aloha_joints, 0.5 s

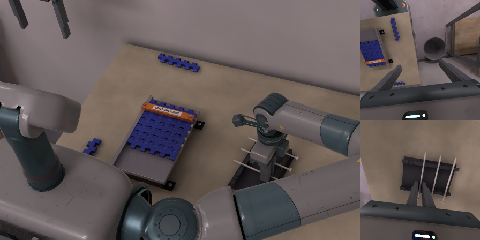R joints 107 59 -122 128 -95 71 -14, 465 -315 35, 0 0 -100, 99 -16 0, 13. L joints -32 134 38 103 125 -80 36, 548 358 311, 0 0 -100, 0 100 0, 128. Torso joints 702. Base. Camera -318 -479 1215, 57 30 -76, 38 -92 -8
[-0.556, 2.339, 0.667, 1.795, 2.183, -1.400, 0.629, 1.00, 1.859, 1.034, -2.136, 2.230, -1.651, 1.232, -0.241, 0.10, 0.702, 0.000, 0.000, 0.000]

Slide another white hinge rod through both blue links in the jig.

[-0.557, 2.339, 0.667, 1.795, 2.183, -1.400, 0.628, 1.00, 1.857, 1.027, -2.134, 2.226, -1.648, 1.232, -0.239, 0.00, 0.702, 0.000, 0.000, 0.000]
